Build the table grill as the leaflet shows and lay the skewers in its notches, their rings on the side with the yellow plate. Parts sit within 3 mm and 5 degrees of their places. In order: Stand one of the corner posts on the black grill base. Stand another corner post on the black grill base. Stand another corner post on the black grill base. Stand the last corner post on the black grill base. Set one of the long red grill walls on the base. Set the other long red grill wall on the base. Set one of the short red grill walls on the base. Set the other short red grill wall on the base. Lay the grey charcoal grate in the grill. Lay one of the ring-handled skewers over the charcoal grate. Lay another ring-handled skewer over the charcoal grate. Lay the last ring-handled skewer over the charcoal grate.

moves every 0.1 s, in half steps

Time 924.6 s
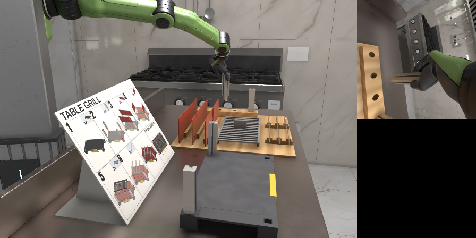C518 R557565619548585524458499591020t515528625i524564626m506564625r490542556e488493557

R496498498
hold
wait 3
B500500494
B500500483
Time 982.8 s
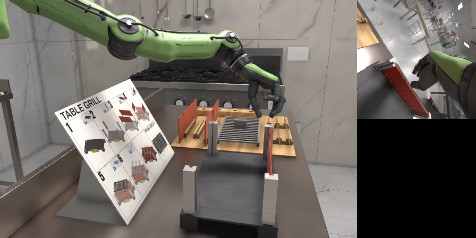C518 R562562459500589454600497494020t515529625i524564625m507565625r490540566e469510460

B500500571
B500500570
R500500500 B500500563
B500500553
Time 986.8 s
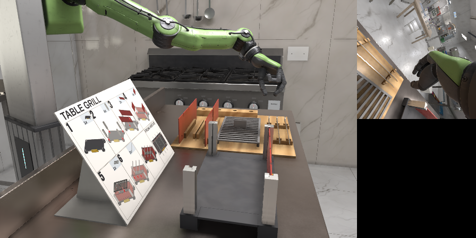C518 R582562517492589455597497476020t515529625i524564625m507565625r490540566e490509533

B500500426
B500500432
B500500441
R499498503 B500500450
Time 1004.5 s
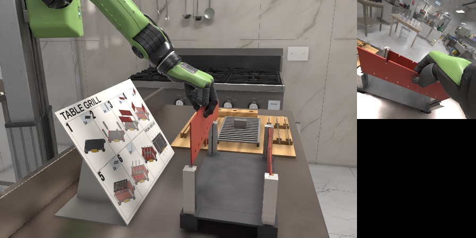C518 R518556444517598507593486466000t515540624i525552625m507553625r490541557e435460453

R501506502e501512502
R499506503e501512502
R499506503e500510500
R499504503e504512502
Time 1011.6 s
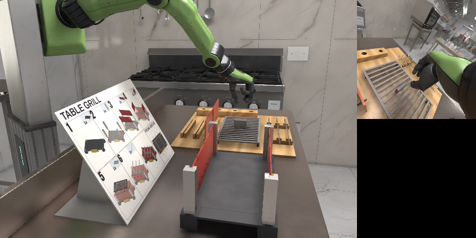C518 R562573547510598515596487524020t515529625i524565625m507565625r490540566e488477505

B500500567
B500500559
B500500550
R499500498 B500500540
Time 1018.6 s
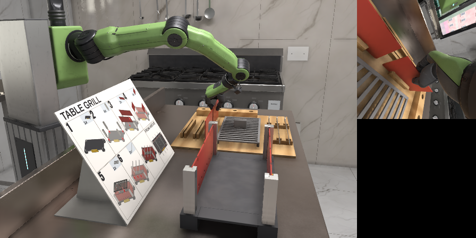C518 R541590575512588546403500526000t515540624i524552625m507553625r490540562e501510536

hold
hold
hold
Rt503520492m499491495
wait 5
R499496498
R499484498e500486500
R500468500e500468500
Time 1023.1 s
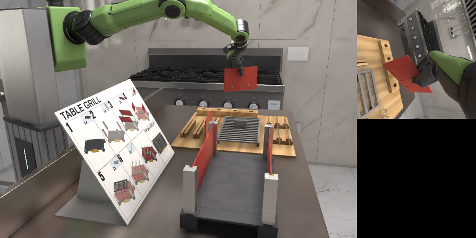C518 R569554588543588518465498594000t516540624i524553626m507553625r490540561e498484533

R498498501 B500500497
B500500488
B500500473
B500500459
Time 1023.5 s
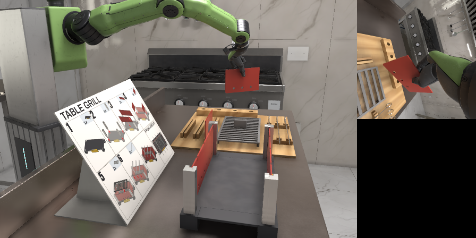C518 R569554582544588516468498595000t516540624i524553626m507553625r490540561e497484528

R498496494 B500500446
R498496494 B500500437
R498496497500502500500 B500500429
R499496498 B500500425
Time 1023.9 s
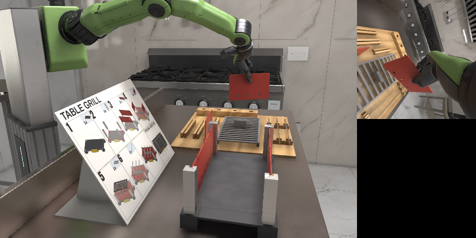C518 R568554541546589507489498599000t516540624i524553626m507553625r490540561e488484507

B500500423
B500500424
B500500428
B500500435
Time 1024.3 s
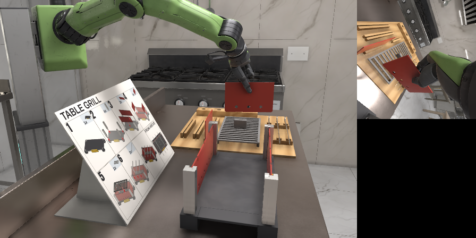C518 R558554500546588497511498599000t516540624i524553626m507553625r490540561e472484484

B500500444
R501498504 B500500455
R501498504 B500500469
R502498506 B500500483
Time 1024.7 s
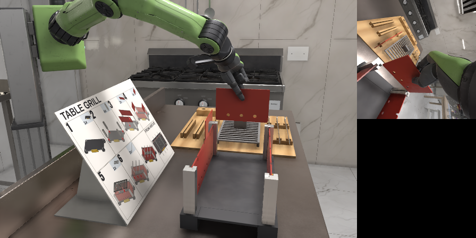C518 R549554479546588492522498598000t516540624i524553626m507553625r490540561e459484471

hold
R502496506
hold
hold
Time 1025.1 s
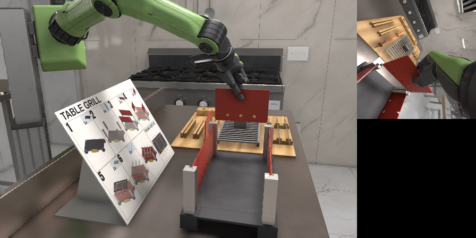C518 R548554479546589491523498597000t516540624i524553626m507553625r490540561e458483470

hold
R498490501
R499484503502498499500
R501480504
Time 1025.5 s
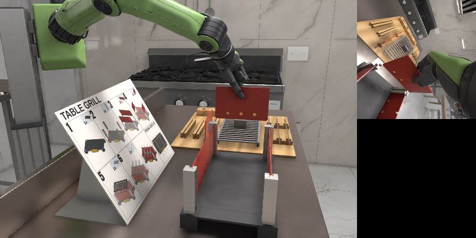C518 R548553479546588492522498597000t516540624i524553626m507553625r490540561e458482470

R501482504503498501500
R501486502
R500492500
hold
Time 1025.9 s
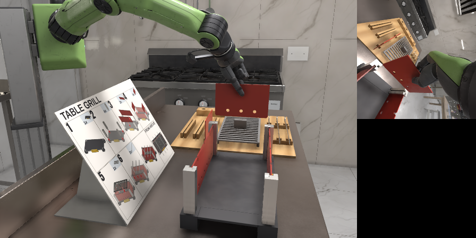C518 R548551479546589493522497598000t516540624i524553626m507553625r490540561e458482471

hold
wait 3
R500496500
hold
hold
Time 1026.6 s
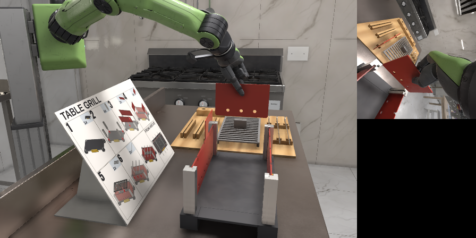C518 R548551479546589493522497598000t516540624i524553626m507553625r490540561e458482471

hold
R498496501
hold
R499496503
R501496504499500498500
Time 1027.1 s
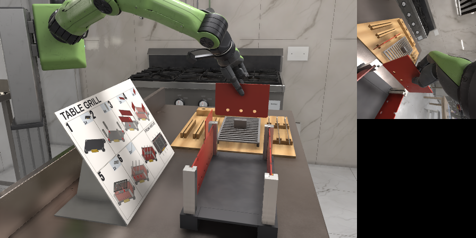C518 R548550479546589493521497598000t516540624i524553626m507553625r490540561e458482471

R501494504
hold
hold
hold
hold
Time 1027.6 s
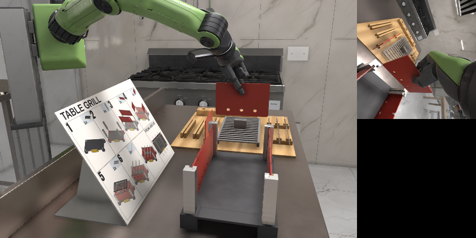C518 R549550479546588493521497598000t516540624i524553626m507553625r490540561e458481471

R498502501
R498514501e500518500
R498532501e500534500
R500542500e500544500
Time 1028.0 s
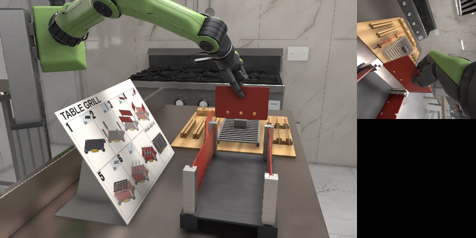C518 R548554479546588493521497598000t516540624i524553626m507553625r490540561e458485471

R500538500e500542500
R501526502e501534502
R499510503e502520503
hold
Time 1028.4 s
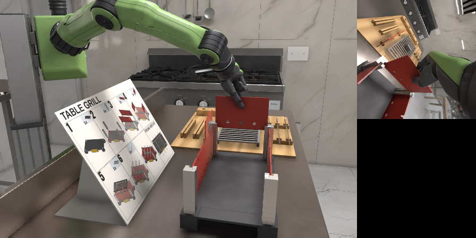C518 R549560479546588493521497598000t516540624i524553626m507553625r490540561e458492471

hold
hold
hold
hold
R498506501e500510500
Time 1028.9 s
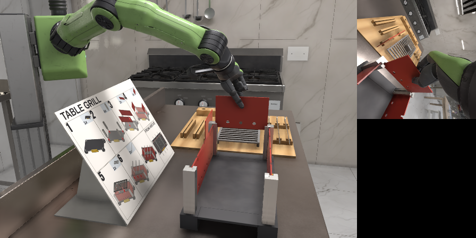C518 R549560479546588493521497598000t516540624i524553626m507553625r490540561e458492471

R498522501e500526500
R498538501e500540500
R500550500e499546498
R500548500e500546500
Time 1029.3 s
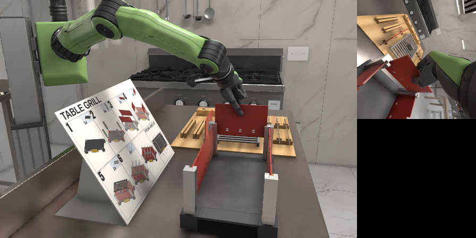C518 R548567479546588493521497598000t516540624i524553626m507553625r490540561e458499470

R500544500e500546500
R501542502e500544500
R501544502e500546500
R501542502e500544500
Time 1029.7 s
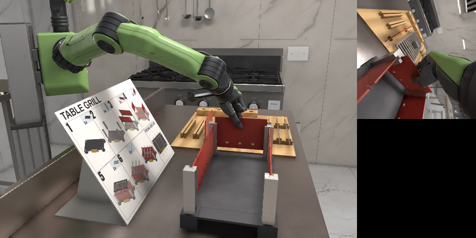C518 R549578479547588492522497598000t516540624i524553626m507553625r490540561e458509470

R500536500e501542502
R500520500e501530502
Re501514502
hold
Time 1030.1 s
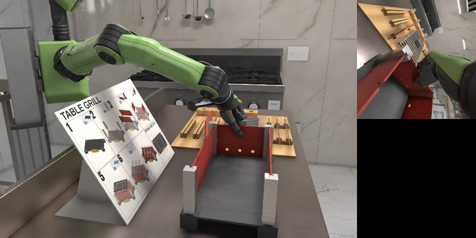C518 R549583479546588493521497598000t516540624i524553626m507553625r490540561e458515471

hold
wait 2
R499500503t502511496i499494498m499495497
Rt500501500i500499500m500499500
Rt500499500i500501500m500501500
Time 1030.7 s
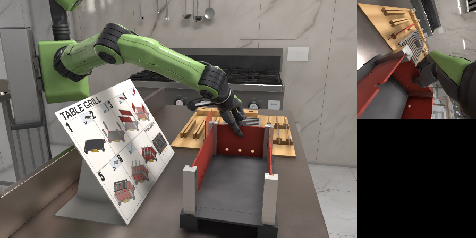C518 R549583479546588493521497598000t515539624i524553626m507553625r490540561e458515471

Rt500498500i500503500m500503500
Rt500497500i500505500m500504500
Rt500494500i500508500m500508500r500500501
Rt500491500i500509500m500509500r500500503
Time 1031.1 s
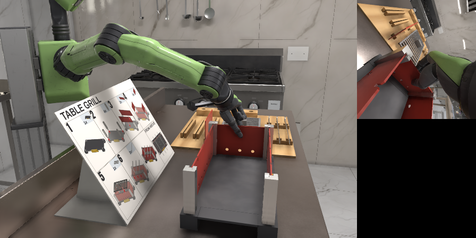C518 R549583479546588493521497598011t515534624i524560626m507559625r490540562e458515471

Rt500494500r500500504
hold
Rr500500502
hold
Rm499500500
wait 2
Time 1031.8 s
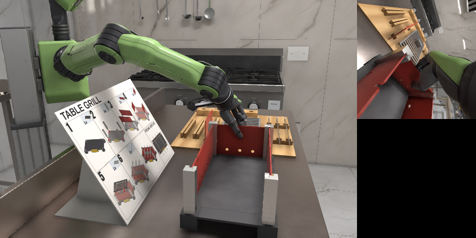C518 R549583479546588493521497598020t515529624i524565626m506565625r490540566e458515471

R500498500
R500486500e500488500
R500468500e500472500
R498452501e500458500
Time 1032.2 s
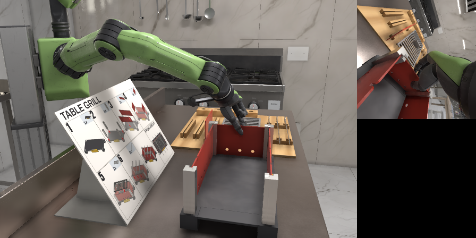C518 R549580479546588493521497598020t515529624i524565626m506565625r490540566e458512471

R497444502e500452500
R498446501e500452500
R498450501e500454500
R498452501e500454500
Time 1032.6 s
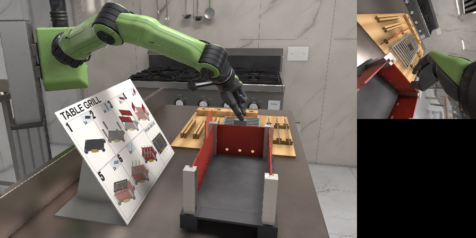C518 R549569479546588493521496598020t515529624i524565626m506565625r490540566e458502471

R498452501e500454500
R498460501e499458498
R498476501e499468498
hold
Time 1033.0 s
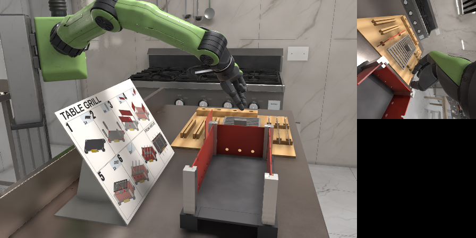C518 R549561479546588493521497598020t515529624i524565626m506565625r490540566e458493471

hold
hold
hold
hold
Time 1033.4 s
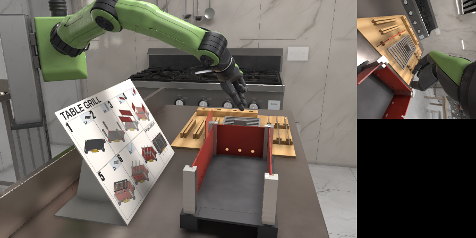C518 R549561479546588493521497598020t515529624i524565626m506565625r490540566e458493471

B500500501
B500500508
B500500518
B500500530
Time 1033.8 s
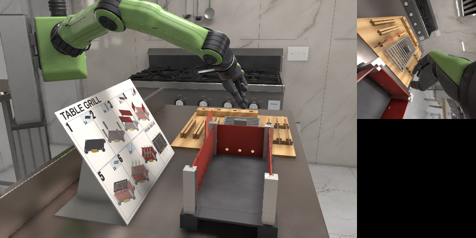C518 R551561485547588494518497598020t515529624i524565626m506565625r490540566e461492473

R501500504 B500500540
B500500549
R501498504 B500500557
B500500564
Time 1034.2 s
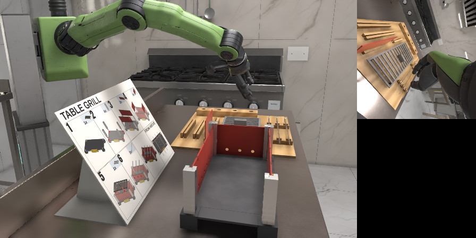C518 R562561513547588501503497600020t515529624i524565626m506565625r490540566e473492485

B500500571
R499500503 B500500576
B500500579
B500500582
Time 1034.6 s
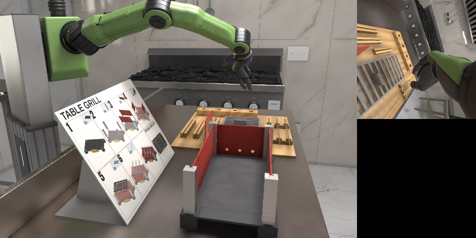C518 R569561556545588512481497598020t515529624i524565626m506565625r490540566e488492508

R498498501 B500500584
B500500584
B500500581
B500500578
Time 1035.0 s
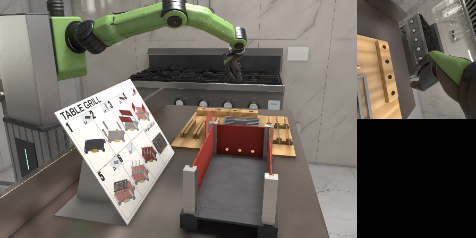C518 R566561603541588522458497591020t515529624i524565626m506565625r490540566e499492538

B500500574
B500500569
B500500562
R499500498 B500500554
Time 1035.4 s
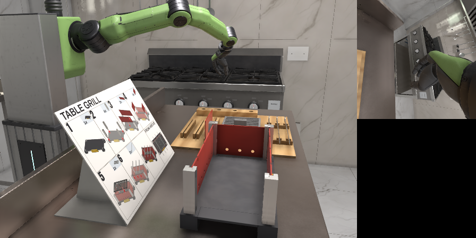C518 R556561640536588530441497581020t515529624i524565626m506565625r490540566e502492564

R501500497 B500500545
B500500536
B500500526
R501498497 B500500516
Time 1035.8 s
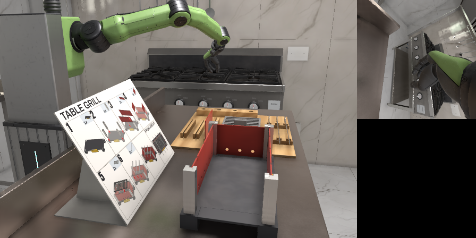C518 R548561657533588533434497575020t515529624i524565626m506565625r490540566e502492578

R502500496
hold
hold
hold
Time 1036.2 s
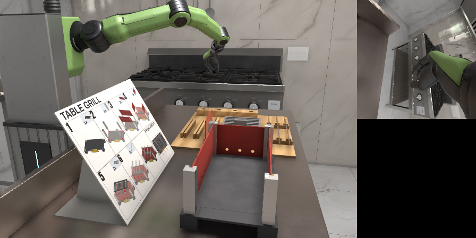C518 R548561657533588533433497574020t515529624i524565626m506565625r490540566e502493579

R498498501
hold
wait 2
B496500500
B487500500
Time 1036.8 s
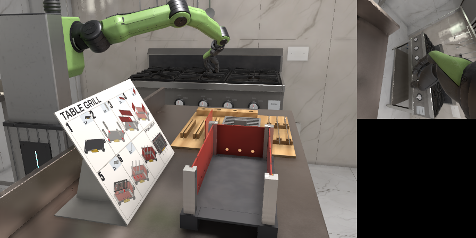C518 R548561657533588533433497574020t515529624i524565626m506565625r490540566e502492579

B474500500
B462500500
B451500500
B443500500
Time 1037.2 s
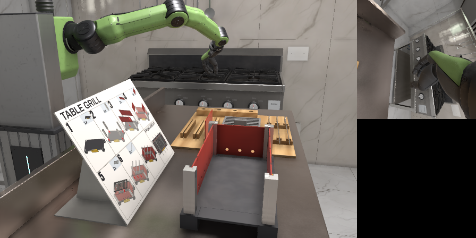C518 R544561643533588533433497574020t515529624i524565626m506565625r490540566e498492565

B437500500
B434500500
B433500499
B434500499
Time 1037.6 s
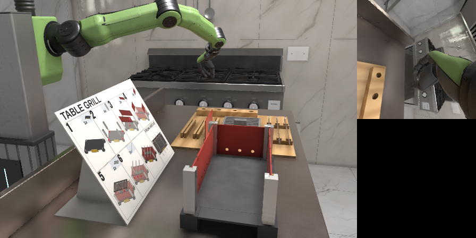C518 R537561616533588533433497574020t515529624i524565626m506565625r490540566e491492538

B438500499
B445500500
B454500500
B464500500
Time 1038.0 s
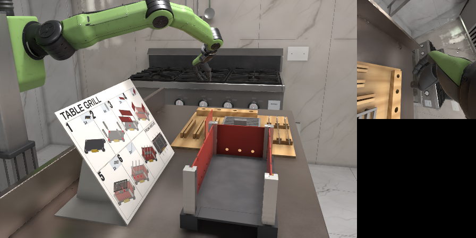C518 R531561593533588534433497575020t515529624i524565626m506565625r490540566e485492515

B476500500
B489500500
B497500491
B501500475
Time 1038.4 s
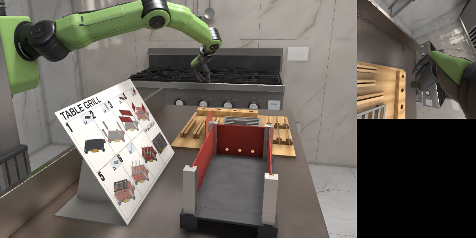C518 R530561586533588533434497575020t515529624i524565626m506565625r490540566e484492508

R502502499 B501500458
B500500452
B500500459
B500500477
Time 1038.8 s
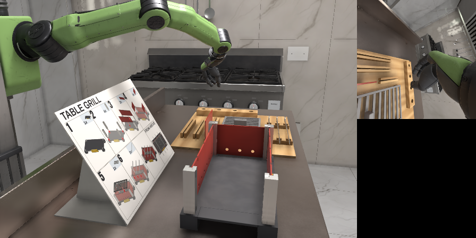C518 R540561563537588529444496582020t515529624i524565626m506565625r490540566e484493493

hold
R497500509
hold
hold
